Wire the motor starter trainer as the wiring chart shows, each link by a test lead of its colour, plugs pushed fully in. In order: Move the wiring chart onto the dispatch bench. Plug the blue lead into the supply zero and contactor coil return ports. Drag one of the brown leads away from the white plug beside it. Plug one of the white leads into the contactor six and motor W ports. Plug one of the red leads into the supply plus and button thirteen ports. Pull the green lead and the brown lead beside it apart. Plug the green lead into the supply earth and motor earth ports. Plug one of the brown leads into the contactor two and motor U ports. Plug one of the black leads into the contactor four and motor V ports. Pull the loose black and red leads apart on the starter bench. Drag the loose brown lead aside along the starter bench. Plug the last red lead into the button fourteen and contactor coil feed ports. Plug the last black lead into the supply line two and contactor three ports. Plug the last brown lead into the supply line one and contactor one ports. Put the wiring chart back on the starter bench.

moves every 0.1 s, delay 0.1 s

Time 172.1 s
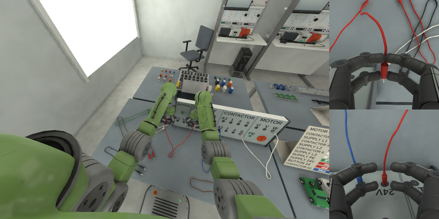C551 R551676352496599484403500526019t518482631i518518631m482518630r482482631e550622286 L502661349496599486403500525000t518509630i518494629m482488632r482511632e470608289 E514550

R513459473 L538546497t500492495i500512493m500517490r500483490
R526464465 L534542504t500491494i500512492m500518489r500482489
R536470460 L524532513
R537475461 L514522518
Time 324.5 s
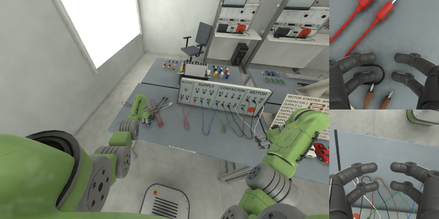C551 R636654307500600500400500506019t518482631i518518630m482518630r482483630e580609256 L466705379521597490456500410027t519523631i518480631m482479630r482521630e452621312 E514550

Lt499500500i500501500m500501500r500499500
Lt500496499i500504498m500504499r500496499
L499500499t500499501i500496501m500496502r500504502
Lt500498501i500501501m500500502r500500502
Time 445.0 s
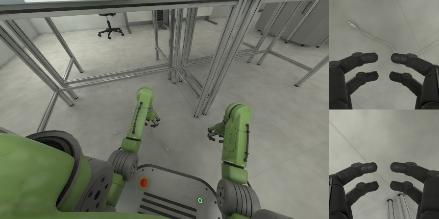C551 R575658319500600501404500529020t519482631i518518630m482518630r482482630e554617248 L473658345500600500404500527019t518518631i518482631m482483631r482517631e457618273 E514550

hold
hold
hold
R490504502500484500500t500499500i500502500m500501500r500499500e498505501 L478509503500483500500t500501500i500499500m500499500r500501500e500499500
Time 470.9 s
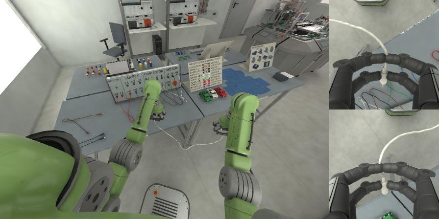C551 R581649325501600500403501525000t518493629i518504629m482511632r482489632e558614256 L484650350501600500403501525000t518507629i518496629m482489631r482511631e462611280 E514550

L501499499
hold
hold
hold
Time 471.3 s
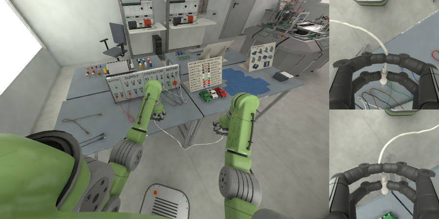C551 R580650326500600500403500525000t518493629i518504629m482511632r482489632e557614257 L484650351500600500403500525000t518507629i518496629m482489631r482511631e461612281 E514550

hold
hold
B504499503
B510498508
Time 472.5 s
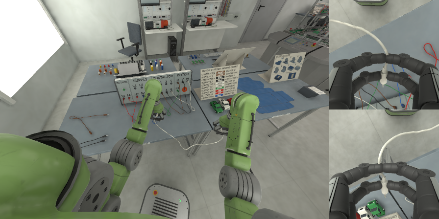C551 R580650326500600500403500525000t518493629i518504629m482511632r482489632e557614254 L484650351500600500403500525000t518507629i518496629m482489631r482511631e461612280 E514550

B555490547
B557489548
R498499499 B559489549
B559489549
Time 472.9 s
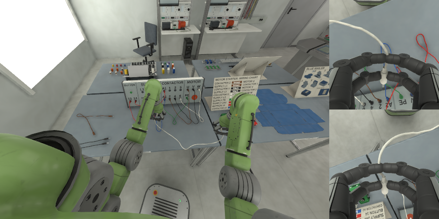C551 R580650326500600500403500525000t518493629i518504629m482511632r482489632e557614253 L484650351500600500403500525000t518507629i518496628m482489631r482511631e461612279 E514550

B558489549
B556489548
B555489546
L498499498 B552489543
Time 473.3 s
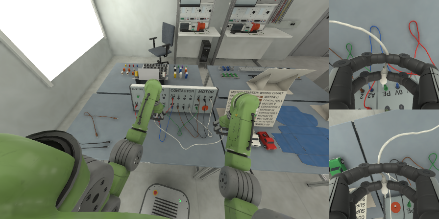C551 R580650325500600500403500525000t518493629i518504629m482511632r482489632e556614253 L483650350500600500403500525000t518507629i518496628m482489631r482511631e460611278 E514550

B548490540
B544491537
B539492533
B534493529
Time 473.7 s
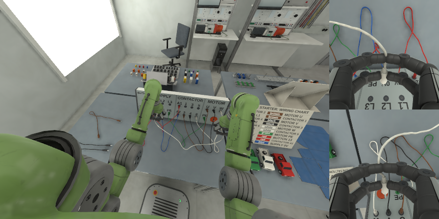C551 R580650325500600500403500525000t518493629i518504629m482511632r482489632e556614253 L483650350500600500403500525000t518507629i518497628m482489631r482511631e460611278 E514550

B528494524
B522495518
B515497513
B509498507
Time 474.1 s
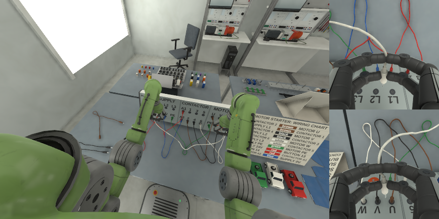C551 R580650325500600500403500525000t518493629i518504629m482511632r482489632e557614254 L483650350500600500403500525000t518507629i518496628m482489632r482511631e461611279 E514550

hold
hold
hold
hold
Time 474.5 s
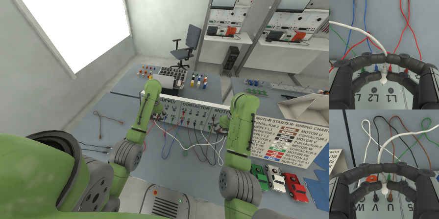C551 R580650325500600500403500525000t518493629i518504629m482511632r482489632e557614256 L484650350500600500403500525000t518507629i518496628m482489632r482511631e461611280 E514550

hold
hold
hold
hold
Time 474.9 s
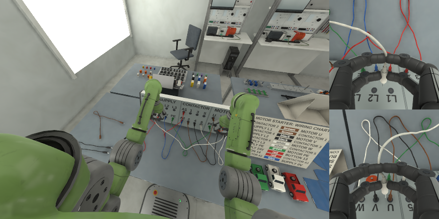C551 R580650325500600500403500525000t518493629i518504629m482511632r482489632e558614256 L484650351500600500403500525000t518507629i518496628m482489632r482511631e461611281 E514550

hold
hold
R481503509495500502500 L520504504495500501500
R463507520489501503500 L540510510491501503500
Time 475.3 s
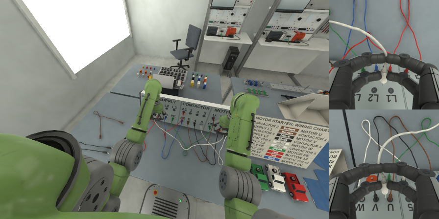C551 R580650326500600499403500525000t518493629i518504629m482511632r482489632e558614257 L484650351500600499403500525000t518507629i518496628m482489632r482511631e461612281 E514550

R455509527486501503500 L550513515489501503500
R458508526487501504500 L549514516489500503500
R472504515492501503500e494480522 L539513516492500502500
Re497488507 L528512516495500501500
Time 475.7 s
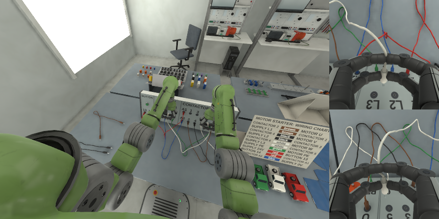C551 R562653335495598480403500526000t518493629i518504629m482511632r482489632e555606270 L504656356495598483403499526000t518507629i518496628m482489632r482511631e472604295 E514550

L516512516
L509511515
R499498497 L504507510
hold
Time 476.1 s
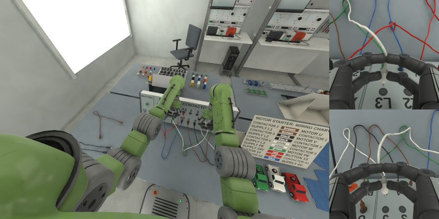C551 R561653335495598480403500526000t518493629i518504629m482511632r482489632e554603272 L510661363494598479403499526000t518507629i518496629m482489632r482511631e479603307 E514550

hold
L499500500501500499500
L499499499
hold
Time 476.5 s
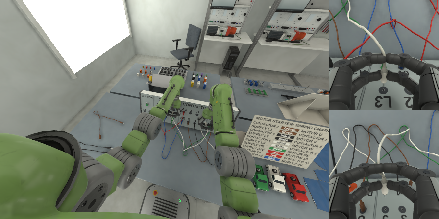C551 R561653335494598480403500526000t518493629i518504629m482511632r482489632e554603271 L511662364495598480403500526000t518508629i518496628m482489632r482511631e480603307 E514550

hold
L499499498
R499499498 L499499498
L499499498
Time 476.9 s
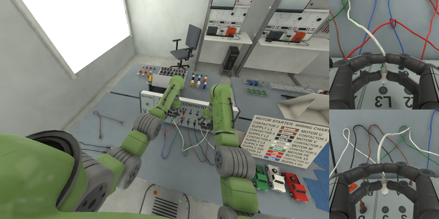C551 R561653335494598480403500526000t518493629i518504629m482511632r482489632e554603271 L510661364495598480403500526000t518508629i518496628m482489632r482511631e479604307 E514550

hold
hold
hold
L501502503502500500500
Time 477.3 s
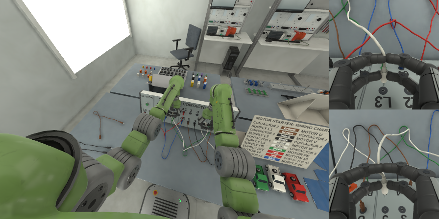C551 R561653335494598480403500526000t518493629i518504629m482511632r482489632e554603271 L510661364495598480403500526000t518508629i518496628m482489632r482511631e479604306 E514550

L502505507503499500500
L503507509504498499500
L503507508
L502505506502499500500
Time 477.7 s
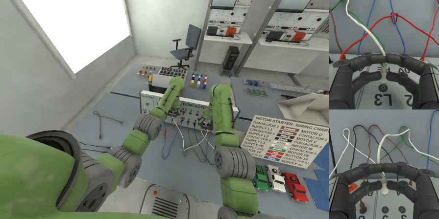C551 R561653335494598480403500526000t518493629i518504629m482511632r482489632e554603271 L511664367496599484403500524000t518508629i518496628m482489632r482511631e480605307 E514550

L501504504
L501504503
L501503503
L501500505501500499500
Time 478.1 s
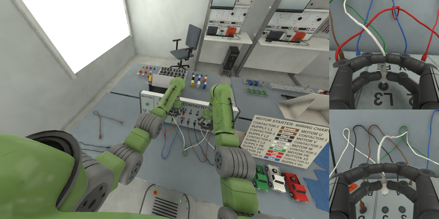C551 R561653335494598480403500526000t518493629i518504629m482511632r482489632e554603271 L512666369495599485403499524000t518508629i518496628m482489632r482511631e481606309 E514550

L501500506
L501500507
L501501507
L502501507
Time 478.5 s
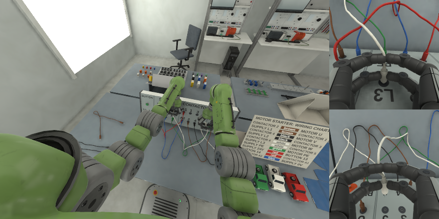C551 R561653335495598480403500526000t518493629i518504629m482511632r482489632e554603272 L513666372496599485403500524000t518508629i518496628m482489632r482511631e482605312 E514550

L502501508
hold
hold
hold
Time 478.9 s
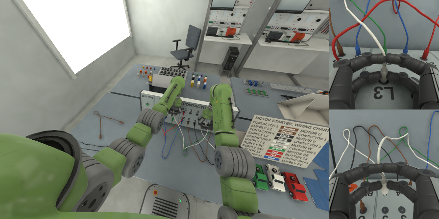C551 R561653336495598480403500526000t518493629i518504629m482511632r482489632e554603273 L514667375496599485403500524000t518508629i518496628m482489632r482511631e483604315 E514550

R499499499 L500499501500500500500
R499498496 L499499499t500497497i500505496m500512492r500488492
R499498496 L499499498t500504500i500495500m500502497r500498497
L499498498t500509502i500487502m500494499r500505499
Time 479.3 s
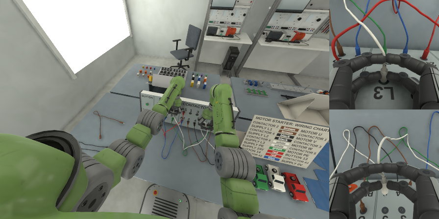C551 R561653334494598480403500526000t518493629i518504629m482511632r482489632e554603271 L513667373496599486403500524000t518508629i518496628m482489631r482511631e482604313 E514550

L500493499t500509502i500486503m500493500r500506500
R499500499 L499487498i500489502m500493500r500506500
R500501503 L498481492t500502500i500496501m500497500r500503500
R502504508 L495478485
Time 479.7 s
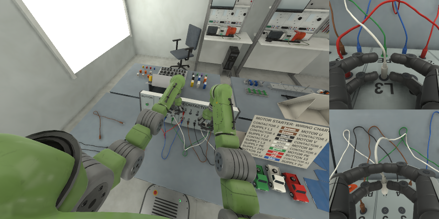C551 R560653334494598480403500526000t518493629i518504629m482511632r482489632e553602270 L513663373496599485403500524019t518517631i518482631m482482631r482517630e482603312 E514550

R506510519e505502522 L492478473499501501500m500501500e498497494
R508516529e506504531 L489480462498501501500
R509517531 L486485452496502501500
R507516525 L485491451494502501500
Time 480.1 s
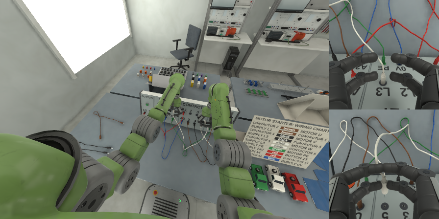C551 R563659343494598479403500526000t518493629i518504629m482511632r482489632e555604278 L510656361496599485403499525020t518518631i518482631m482483631r482518630e479604304 E514550

R504509514 L490496466
hold
R501499500
hold
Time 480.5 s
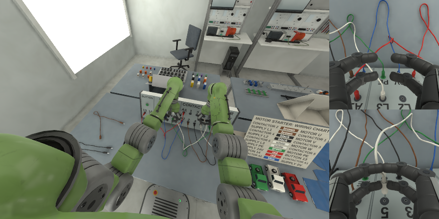C551 R565662349494598479403500526000t518493629i518504629m482511632r482489632e557606285 L507654350495598481404500526020t518518631i518482631m482483631r482518630e475603294 E514550

hold
L499499499
R499499498
R499499498
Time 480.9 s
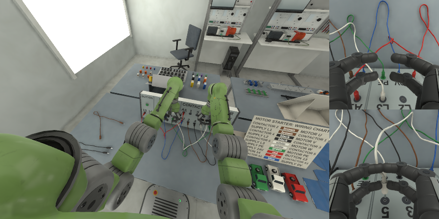C551 R565662349494598480403500526000t518493629i518504629m482511632r482489632e556606285 L507654350494598480403500526020t518518631i518482631m482483631r482518630e474602294 E514550

R500502502
R501505507500502499500
R502506508
R502506508
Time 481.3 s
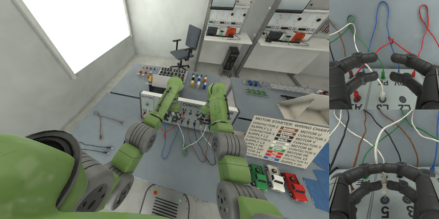C551 R565664351495598480404501528000t518493629i518504629m482511632r482489632e557606287 L507654350494598480404500526020t518518631i518482631m482483631r482518630e475602294 E514550

R501505505
R501504503
R501502502
R501500504
